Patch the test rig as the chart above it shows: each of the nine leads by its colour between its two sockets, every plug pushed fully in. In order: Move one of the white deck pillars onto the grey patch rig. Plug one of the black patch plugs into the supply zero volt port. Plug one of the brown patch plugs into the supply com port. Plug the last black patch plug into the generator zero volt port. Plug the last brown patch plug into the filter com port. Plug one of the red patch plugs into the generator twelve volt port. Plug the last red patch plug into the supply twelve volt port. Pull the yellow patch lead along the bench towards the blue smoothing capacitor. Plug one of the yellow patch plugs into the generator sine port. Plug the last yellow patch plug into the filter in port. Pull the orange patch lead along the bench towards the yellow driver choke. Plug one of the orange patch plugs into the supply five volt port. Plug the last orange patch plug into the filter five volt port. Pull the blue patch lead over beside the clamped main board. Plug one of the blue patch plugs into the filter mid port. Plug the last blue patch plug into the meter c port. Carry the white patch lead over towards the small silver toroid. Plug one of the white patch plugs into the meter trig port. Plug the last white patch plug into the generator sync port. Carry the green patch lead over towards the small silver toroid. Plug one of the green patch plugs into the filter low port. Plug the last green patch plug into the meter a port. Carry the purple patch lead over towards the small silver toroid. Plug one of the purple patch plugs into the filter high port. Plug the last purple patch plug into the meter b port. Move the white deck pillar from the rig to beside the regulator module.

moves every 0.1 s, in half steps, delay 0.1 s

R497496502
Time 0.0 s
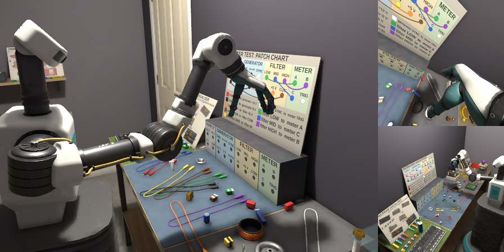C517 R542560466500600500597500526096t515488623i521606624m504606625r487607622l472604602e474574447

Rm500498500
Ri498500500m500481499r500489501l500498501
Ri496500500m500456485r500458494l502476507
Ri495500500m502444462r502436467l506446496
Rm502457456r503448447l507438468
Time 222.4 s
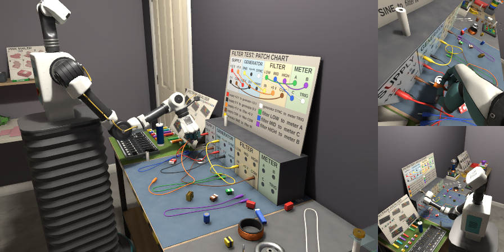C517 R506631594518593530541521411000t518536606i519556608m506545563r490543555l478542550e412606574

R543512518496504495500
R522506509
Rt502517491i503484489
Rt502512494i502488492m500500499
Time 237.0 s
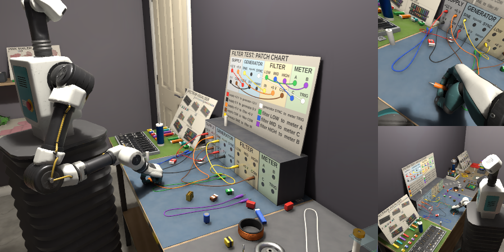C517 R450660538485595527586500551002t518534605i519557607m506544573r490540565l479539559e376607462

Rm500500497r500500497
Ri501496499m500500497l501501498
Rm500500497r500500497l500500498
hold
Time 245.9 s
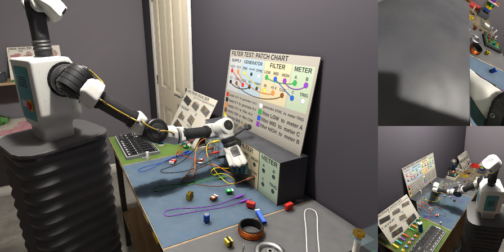C517 R551649530516596522527517405000t514536605i519557608m506545562r490543555l478542551e459591519

R496496501t501492500i499508499m500499503r500499502l500499501
R494494499t503491501i499509499m500499506r501497504l501497503
R493486498t503496501i499505500m500500507r500498504l501497504
R490478497500498500500t503500501m500500506r500500505l501498506
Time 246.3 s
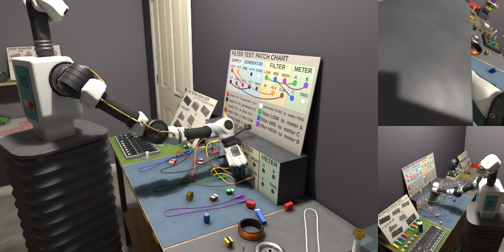C517 R551649531515597521527516405011t514528606i518564608m506544565r490542557l478541552e459591519

R480460497503488500500i500499500m500500506r500499505
R468446501504476502500m500499504r500499504
R462446509504458505500t500501500r500499503l500500502
R460454517504444505500m500500501r500500502
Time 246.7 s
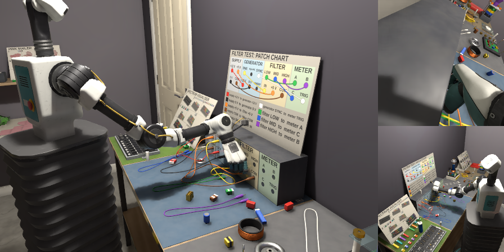C517 R548643530513596524534518408012t517528607i518566608m507544573r490540563l479539557e456596513

R461464524505434504500r500500502l500500502
R462466526504434502500
R461468524504434499500
R459466523504434499500
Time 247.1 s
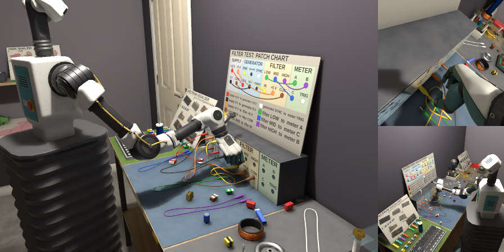C517 R540635535500596529568521430011t517529607i518566608m507544574r490540566l478539559e452601502

R455466521506434501500
R451464521507434502500
R447470522508436504500
R443476524508436504500
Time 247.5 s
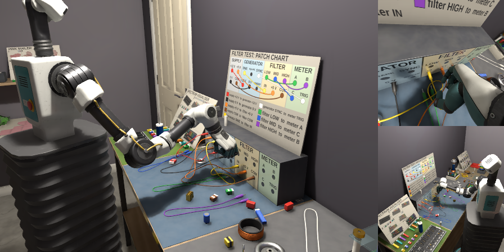C517 R531629539487595529592523467011t517529607i518565608m507544574r490540566l478539560e450602489

R437486526506434505500
R435494526506434505500
R432500526506436505500
R432502526506438505500
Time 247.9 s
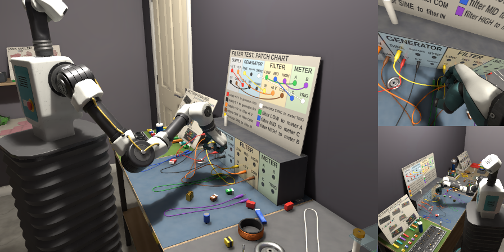C517 R518626543472593523596526512011t517529607i518566608m507544574r490540566l478539560e449599478

R432504526507438502500
R438506524508442501500
R449506518508452501500
R462502513507464500500
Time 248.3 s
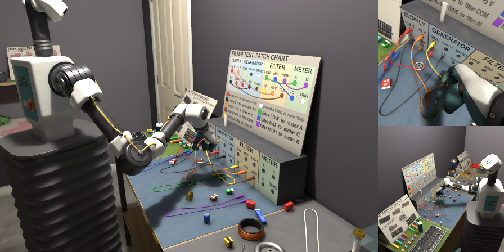C517 R505627548463592513582526551011t517529607i518566608m507544574r490540566l478539560e448598473

R479500508
R491500504503494500500
R497498502
R498498501500500500500
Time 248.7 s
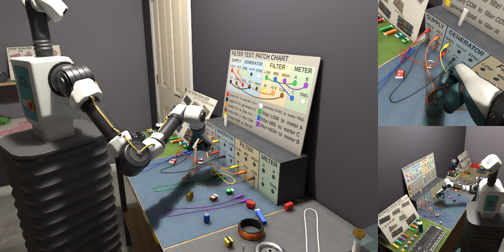C517 R500628549461592510573524564011t517529607i518566608m507544574r490540566l478539560e448598471

hold
hold
R498496501 B500503498
B499511494
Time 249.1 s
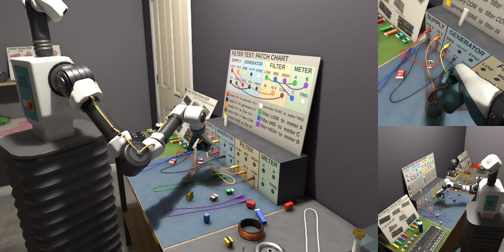C517 R500628549461592510573524564011t517529607i518566608m507544574r490540566l478539560e448598471

B497522487
B496534480
B495544474
B495553469
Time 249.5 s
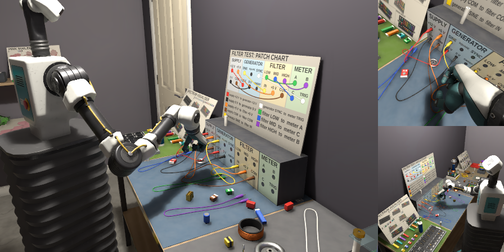C517 R493628549461591512576524561011t517529607i518566608m507544574r490540566l478539560e439598473

B494558466
B494559465
B495558465
B495555467
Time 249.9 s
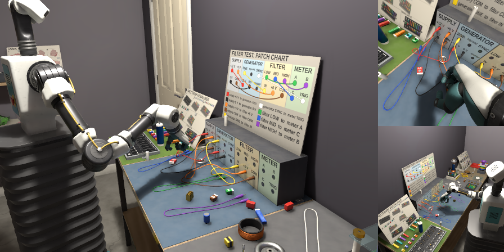C517 R474628553463592516581523553011t517529607i518566608m507544574r490540566l478539560e415598481

B495550470
B495541475
B497530482
B498519489
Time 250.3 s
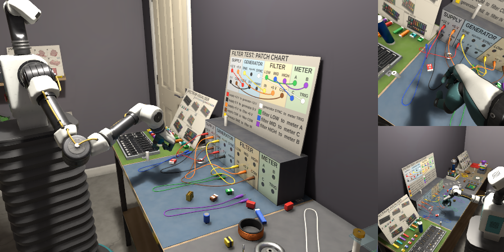C517 R460628556465592519585523547011t517529607i518566608m507544574r490540566l478539560e394597489

hold
hold
hold
hold
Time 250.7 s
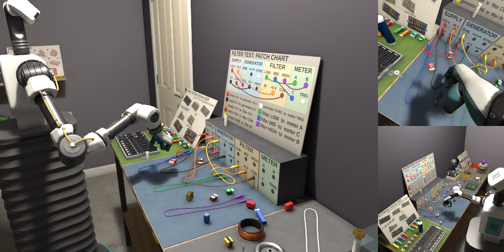C517 R459628556465592519586524546011t517529607i518566608m507544574r490540566l478539560e390597492

hold
hold
hold
hold
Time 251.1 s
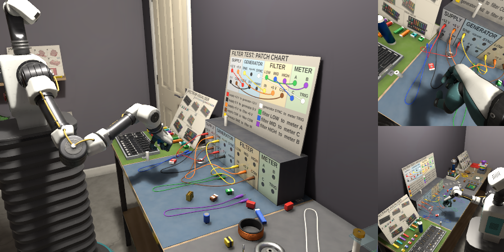C517 R459628556465592519586524546011t517529607i518566608m507544574r490540566l478539560e390598492

hold
R492504503502492499500
R483510507502482496500
R474518512504472492500
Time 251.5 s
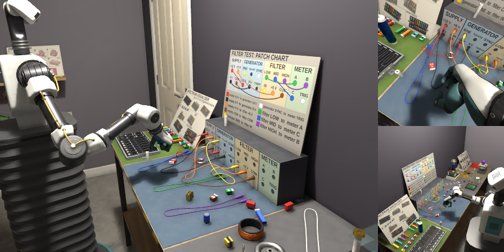C517 R458629556465592518584523549011t517529607i518566608m507544574r490540566l478539560e390597492

R468524514506464491500
R465528513507460490500
R467530512507460490500
R467532512507462490500
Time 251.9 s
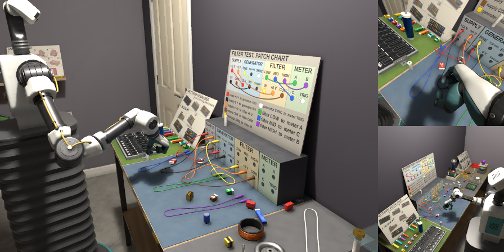C517 R452634558467593514571515569011t517529607i518566608m507544574r490540566l478539560e387599490

R465532513507462490500
R464526512506460488500
R464522512506460488500
R466520511507462490500
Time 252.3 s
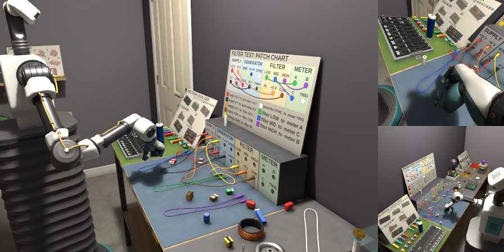C517 R446641560471595509551507586011t517529607i518566608m507544574r490540566l478539560e383600490

R468522511506466491500
R476528508505474494500
R483532507504482495500
R491522504
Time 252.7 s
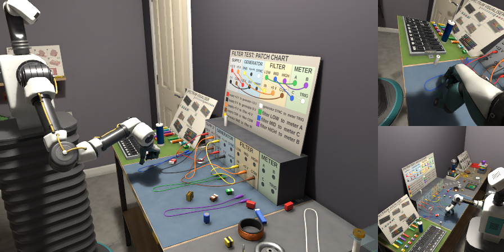C517 R440646562475596508532501595011t517529607i518566608m507544574r490540566l478539560e380603492

R497508502
R498498501500500500500
R498498501
hold
hold
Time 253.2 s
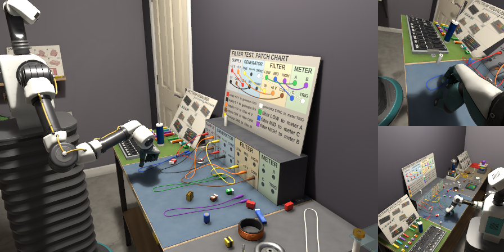C517 R440648562475597508530500596011t517529607i518566608m507544574r490540566l478539560e379604493

R479522508500504500500
R462544513500506500500
R461550511
R479536508
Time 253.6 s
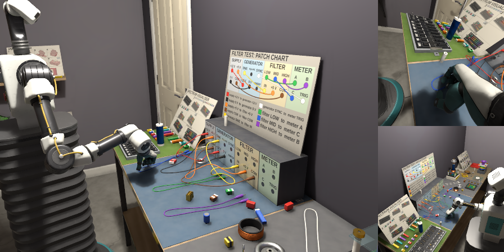C517 R435654563475597508532500595011t517529607i518566608m507544574r490540566l478539560e375606494

R491526504
R497518502
R500510500
hold
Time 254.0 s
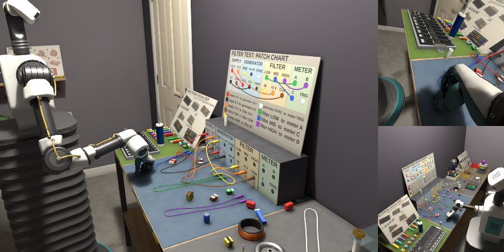C517 R434659564475597508532500595011t517529606i518565608m507544574r490540566l478539560e371609497

R500502503
hold
hold
Rt500504501i501495501
